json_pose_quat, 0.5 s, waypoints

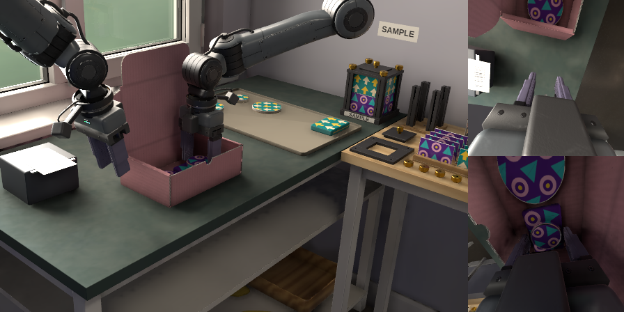R 222 -51 785, 0 0 -100, 100 1 0, 70. L 192 222 870, 1 -26 -97, -100 -1 0, 40. Base. Camera -605 844 1330, 58 -71 -40, -76 -64 4
{"right": {"position": [0.222, -0.051, 0.785], "rotation": [0.001, -0.705, -0.709, -0.002], "gripper": 0.070}, "left": {"position": [0.192, 0.222, 0.870], "rotation": [0.091, 0.706, -0.696, 0.095], "gripper": 0.040}, "base": [0.000, 0.000, 0.000]}

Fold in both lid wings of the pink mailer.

{"right": {"position": [0.222, -0.051, 0.812], "gripper": 0.071}, "left": {"position": [0.192, 0.222, 0.871]}}
